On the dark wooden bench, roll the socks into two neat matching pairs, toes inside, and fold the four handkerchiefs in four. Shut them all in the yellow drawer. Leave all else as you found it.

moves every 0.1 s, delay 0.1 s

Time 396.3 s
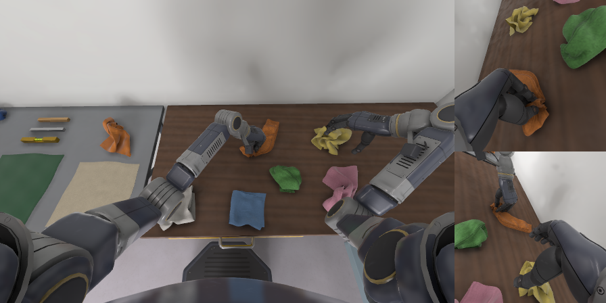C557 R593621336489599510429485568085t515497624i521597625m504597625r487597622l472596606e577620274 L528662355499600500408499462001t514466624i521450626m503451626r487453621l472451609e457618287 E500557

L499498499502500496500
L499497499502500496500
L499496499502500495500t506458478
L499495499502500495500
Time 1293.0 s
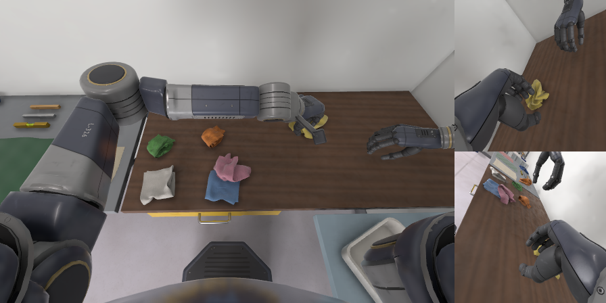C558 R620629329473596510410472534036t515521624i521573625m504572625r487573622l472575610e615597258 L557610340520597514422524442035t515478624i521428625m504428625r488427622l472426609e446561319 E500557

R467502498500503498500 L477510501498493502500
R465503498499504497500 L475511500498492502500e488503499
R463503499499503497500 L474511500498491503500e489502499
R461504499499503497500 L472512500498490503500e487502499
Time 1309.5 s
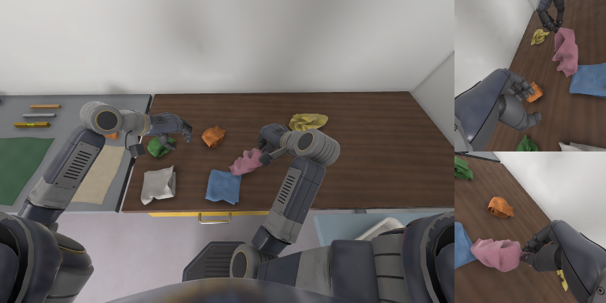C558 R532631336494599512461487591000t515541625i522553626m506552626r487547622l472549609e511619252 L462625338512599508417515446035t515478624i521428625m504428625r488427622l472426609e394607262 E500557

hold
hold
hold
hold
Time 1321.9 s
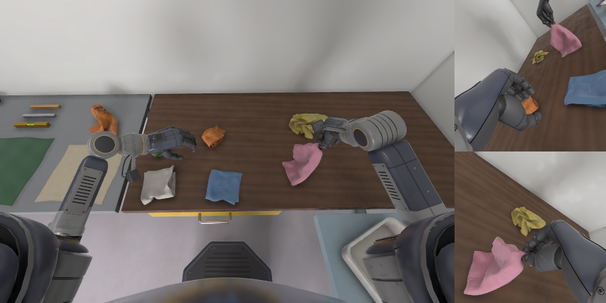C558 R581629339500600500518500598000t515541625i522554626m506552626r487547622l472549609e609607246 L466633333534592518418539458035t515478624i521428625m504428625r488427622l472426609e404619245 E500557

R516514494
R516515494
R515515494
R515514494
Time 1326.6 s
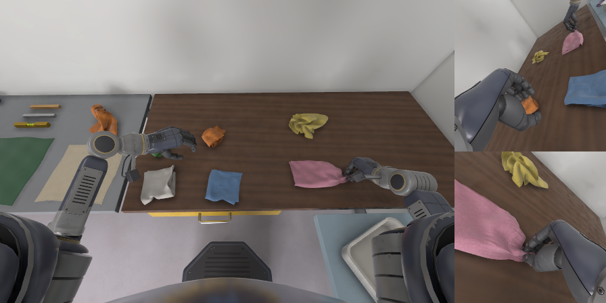C558 R616663325500600500509500600000t515541625i522553626m506552626r487547622l472549609e612598222 L466633333534592518418539458035t515478624i521428625m504428625r488427622l472426609e404619246 E500557

Rt505535480i497480490m499490494r500502500l500502501
Rt502514493i499496497m499503498r500508500l498511502
Rt500486500i499515501m499519501r500524500l499521501
Rt500475501i499518500m500523501r499525500l500521500
Rt500472501i499521499m500519500r500517499
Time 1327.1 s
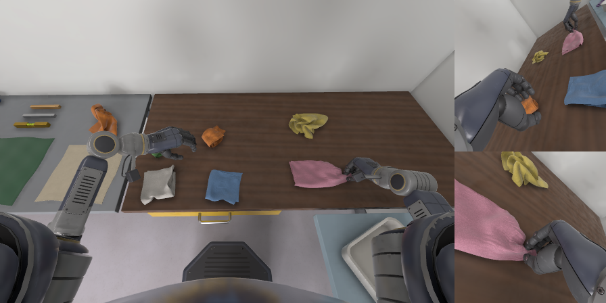C558 R616663325500600500509500600020t515531624i522565626m504568626r487568622l471568610e612598222 L466633333534592518418539458035t515478624i521428625m504428625r488427622l472426609e404619246 E500557

Rt500486500i499511499m500508499r500508499l501509499
Ri500504499m500502499r501503500l501505499
Rt500501500
Ri500499500
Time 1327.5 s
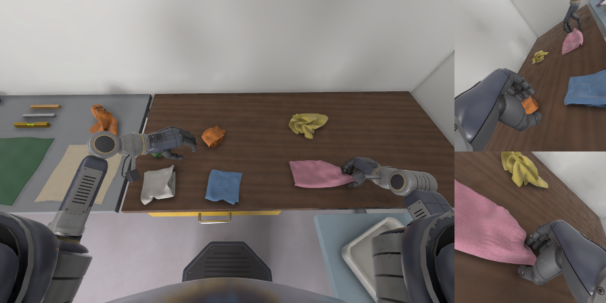C558 R616663325500600500509500600042t515518624i521575625m504576625r488576622l472577609e612598222 L466633333534592518418539458035t515478624i521428625m504428625r488427622l472426609e404619246 E500557

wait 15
R500497500500499500500
R501494500500498500500
R502491499500497500500
R503489499500497500500
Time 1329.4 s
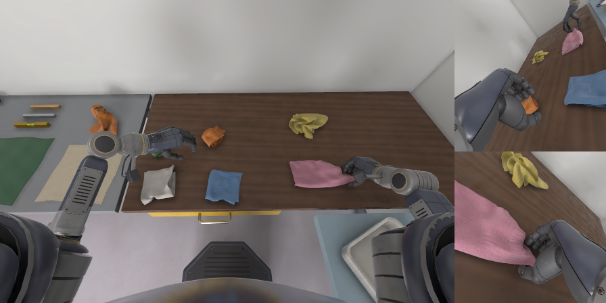C558 R616661325500600499507501600042t515518624i521575625m504576625r488576622l472577609e613596222 L466633333534592518418539458035t515478624i521428625m504428625r488427622l472426609e404619246 E500557

R503487500501497500500
R504486500501496500500
R504487499500496500500
R503489499500497500500
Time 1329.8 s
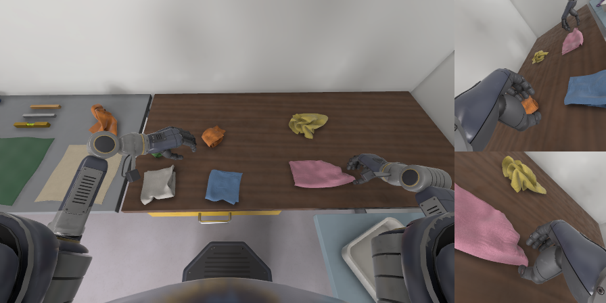C558 R618656325500600500502500600042t515518624i521575625m504576625r488576622l472577609e615593222 L466632333534592518418539458035t515478624i521428625m504428625r488427622l472426609e404619246 E500557

R502491499500498500500
R501493499500498500500
R500496499
R500498499
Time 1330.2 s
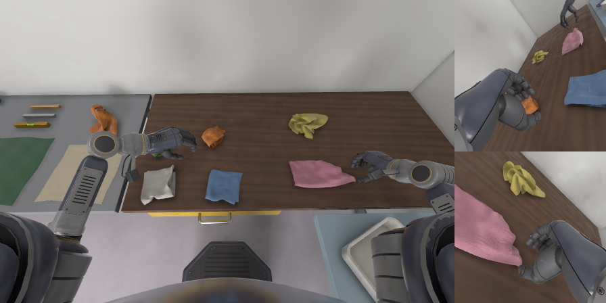C558 R619653325500600500498500600042t515518624i521575625m504576625r488576622l472577609e616591222 L466633333534592518418539458035t515478624i521428625m504428625r488427622l472426609e404619246 E500557

hold
hold
R498498500500498500500t500503500i500497500m500497500r500497500l500497500 L501500499
R496496500500495500500t500509499i500496500m500498500 L502500499
R495495500500494500500t500503500i500498500m500498500 L503499498
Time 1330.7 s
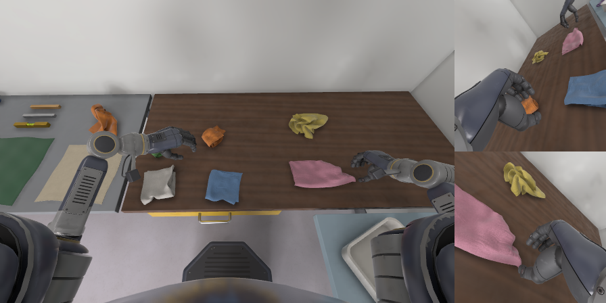C558 R619652325500600500496500600039t515520624i521574625m504574625r488574622l472576609e616591222 L466633333534592518418539458035t515478624i521428625m504428625r488427622l472426609e404619246 E500557

R495495500500494500500t500510498i500495499m500497499 L503499498
R494495500500493500500t500497500i500501500m500499500 L503500499
R494494500500492500500e504494504 L503500499
R493494500500492500500i500502501e504494503 L504499499
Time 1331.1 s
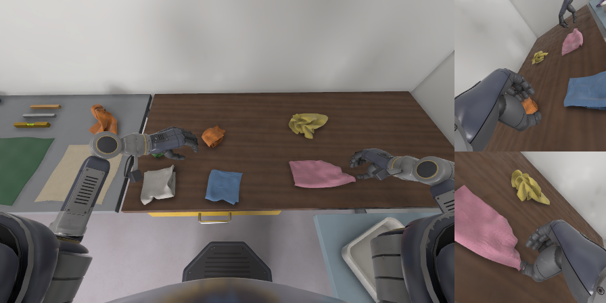C558 R616650325500600500486500599032t515525623i521571625m504572625r488573622l472575609e617589223 L468633333534592518418539458035t515478624i521428625m504428625r488427622l472426609e405619246 E500557

R492495500500491500500e502497503 L504499498
R491495500501490500500e502498504 L505500498
R491494500500489500500e503498505 L505500498
R489494500500488500500e503499507 L506500498
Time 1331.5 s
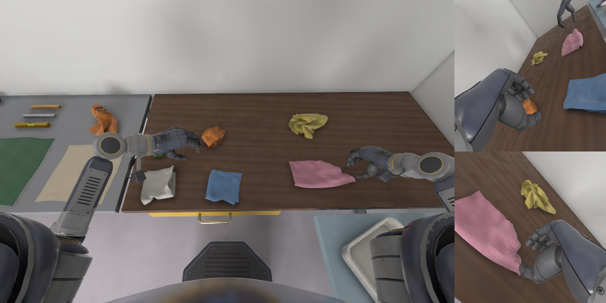C558 R613648326500600500472500596036t515521624i521572626m504572625r488573622l472575609e619588225 L470633332534592518418539458035t515478624i521428625m504428625r488427622l472426609e405620246 E500557

R488494501500487500500e502499507 L506499499
R487495501500486500500e502500509 L506499498
R486496501500486501500e503499510 L507500498
R485497500500485501500 L507500498
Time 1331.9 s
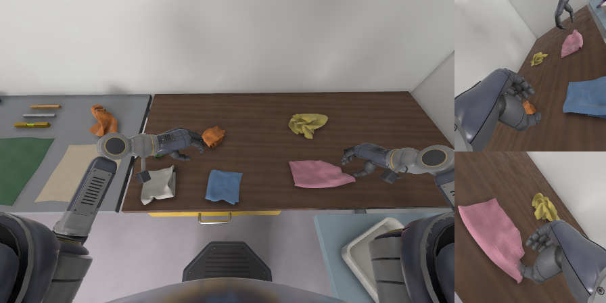C558 R608646326500600500453500588036t515521624i521572626m504572625r488573622l472575609e620588229 L473633332534592518418539458035t515478624i521428625m504428625r488427622l472426609e406621247 E500557

R484497500500484500500 L507499498
R482498501500484500500 L507499498
R481499502500484500500 L507500498
R480501502500484500500 L507500498
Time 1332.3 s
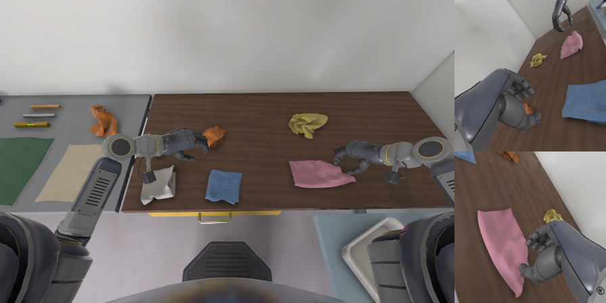C558 R601645327500600500433500574036t515521624i521572626m504572625r488573622l472575609e621588234 L477633332534592518418539458035t515478624i521428625m504428625r488427622l472426609e407621248 E500557

R479502501500483500500e502500517 L507499498
R477503501500483500500e502499518 L507499498
R477504502500484500500e501500519 L506500498
R477505502500485500500 L506500498
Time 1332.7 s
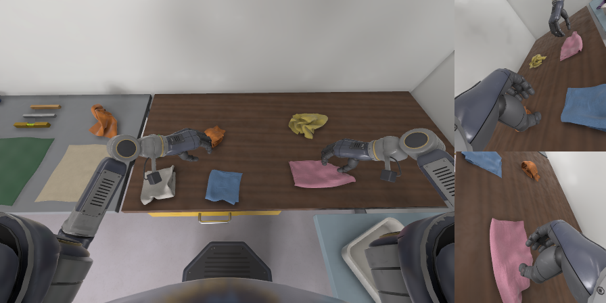C558 R591647328500600500416500555036t515521624i521572626m504572625r488573622l472575609e621588242 L480633331534592518418539458035t515478624i521428625m504428625r488427622l472426609e408621248 E500557

R479505501500486500500 L506499498
R481505501500486500500 L506499498
R482506501500487500500 L506500498
R484506500500488500500 L506500498
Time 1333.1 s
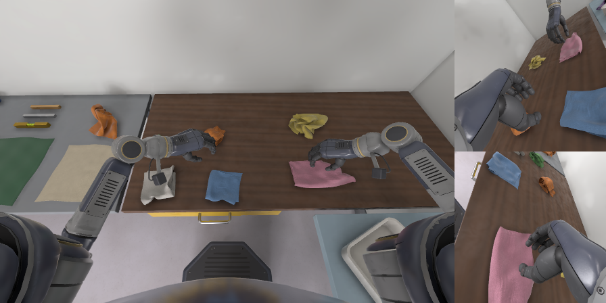C558 R583649329500600500406500535036t515521624i521572626m504572625r488573622l472575609e620590249 L483633331534592518418539458035t515478624i521428625m504428625r488427622l472426609e409622249 E500557

R487506499500489500500 L506499498
R490506500500490500500 L506499499
R491506500500491500500e499499513 L506500499
R493507499500493500500 L506500499
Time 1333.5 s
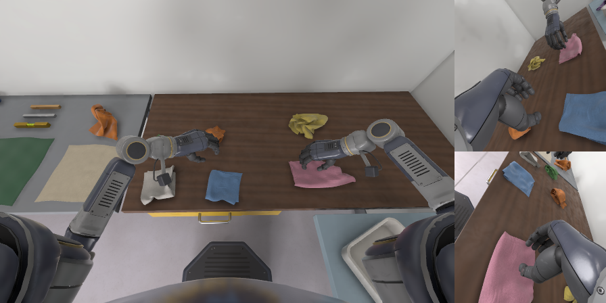C558 R577652330500600500402500519036t515521624i521572626m504572625r488573622l472575609e619591255 L486633331534592518418539458035t515478624i521428625m504428625r488427622l472426609e410623250 E500557

R495508499500494500500 L507499499
R495510499501495500500 L507499499
R495511499501496500500 L507500499
R496511499500496500500 L507500499
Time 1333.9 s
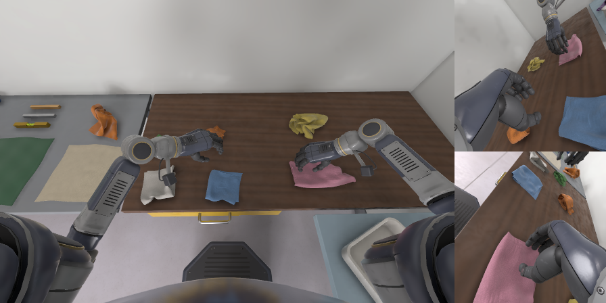C558 R575656329500600500401500510036t515521624i521572626m504572625r488573622l472575609e618592257 L489633331534592518418539458035t515478624i521428625m504428625r488427622l472426609e411623252 E500557

R497510499500496500500 L506499499
R498506499 L503499499
hold
hold
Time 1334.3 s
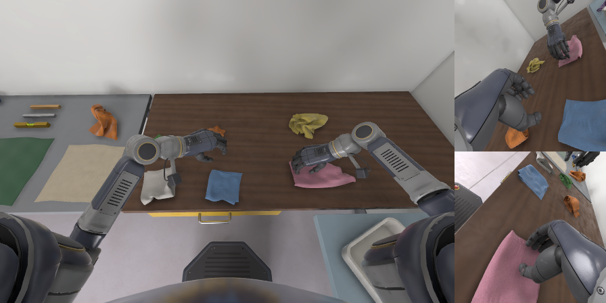C558 R574660329500600500400500506036t515521624i521572626m504572625r488573622l472575609e617594259 L491633331534592518418539458035t515478624i521428625m504428625r488427622l472426609e412623252 E500557

hold
R499501499
R499504499
R500506499
R500506499
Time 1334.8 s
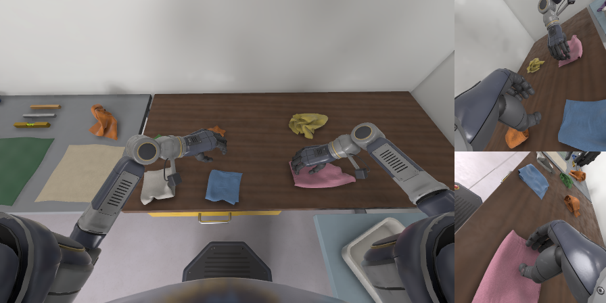C558 R574661329500600500400500506036t515521624i521572626m504572625r488573622l472575609e617594259 L491633331534592518418539458035t515478624i521428625m504428625r488427622l472426609e412623252 E500557

R499505499
R499504499
hold
hold
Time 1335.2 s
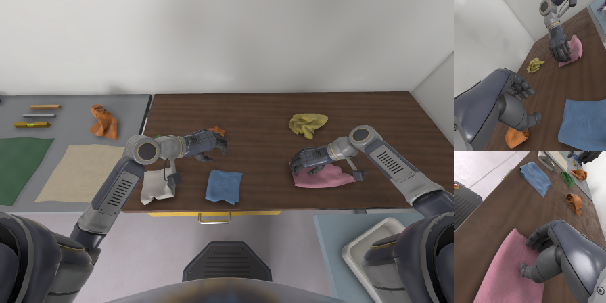C558 R574664329500600500400500506036t515521624i521572626m504572625r488573622l472575609e616595259 L491633331534592518418539458035t515478624i521428625m504428625r488427622l472426609e412623252 E500557

hold
R500500499
R500501499
hold
R499500499
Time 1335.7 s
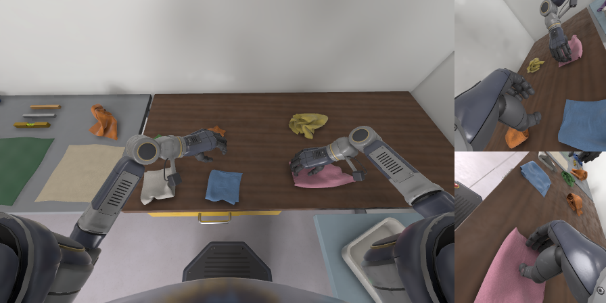C558 R574664329500600500400500506036t515521624i521572626m504572625r488573622l472575609e616596259 L491633331534592518418539458035t515478624i521428625m504428625r488427622l472426609e412623252 E500557

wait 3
R500500499t500504501i500494500m500496501r500495500l501495500
R500501499
R500502499t500505500i500493499m500495500r500495500l500495500
Rt500506500i500493500m500494500r500495500l500495500
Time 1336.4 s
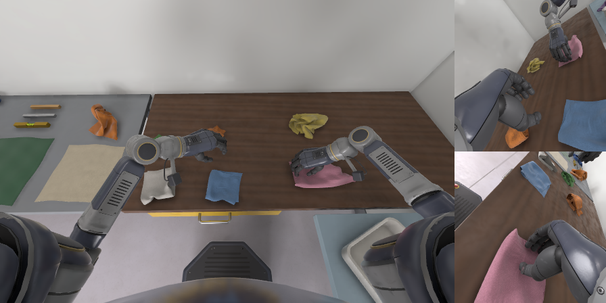C558 R574664329500600500400499506028t515524625i521567626m504568626r488568622l473570609e616596259 L491633331534592518418539458035t515478624i521428625m504428625r488427622l472426609e412623252 E500557

Ri500494500m500495500r500495500l500495500
R500503499t500505500i500495500m500495500r500495500l500495500
Rt500506500i500493500m500495500r500495500l500495500
Ri500493500m500495500r500495500l500495500
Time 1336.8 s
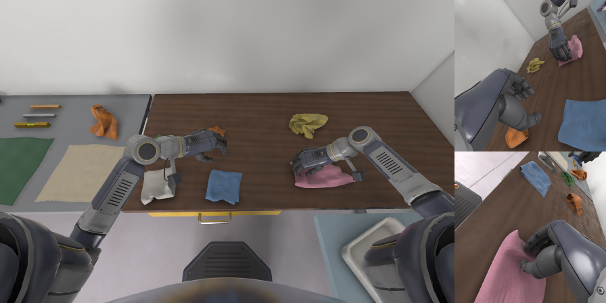C558 R574664329499600500400499506017t515529625i521561626m504562625r488562622l472563609e616596259 L491633331534592518418539458035t515478624i521428625m504428625r488427622l472426609e412623253 E500557

Rt500506500i500492500m500495500r500495500l500495500
R501503499t500506500i500492499m500495500r500495500l500495500
Rt500506500i500492499m500495500r500494500l500495500
Rt500507499i500492498m500494500r500494500l500495500
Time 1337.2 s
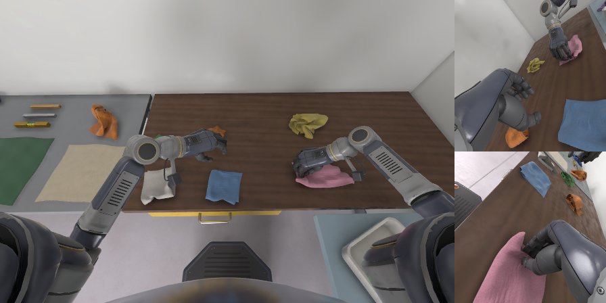C558 R574664330499600500400499506004t515535625i521553626m504555626r488555622l472557609e616596259 L491633331534592518418539458035t515478624i521428625m504428625r488427622l472426609e412623253 E500557

Rt500508499i500497499m500494500r500494500l500495500
Rt500503499m500494500r500494500l500495500
Rt500505499i499496499m500498499l501495500
R501503499t501521493i499488496m500495497
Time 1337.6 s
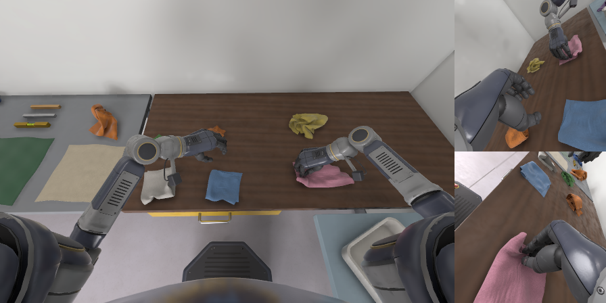C557 R574664330500600500400500506001t515535626i521551626m504551626r488548622l472550609e616596259 L491633331534592518418539458035t515478624i521428625m504428625r488427622l472426609e412623253 E500557

Rt504535484i498480491m501492494
Rt506544476i497474487m501488493
hold
Ri497474487
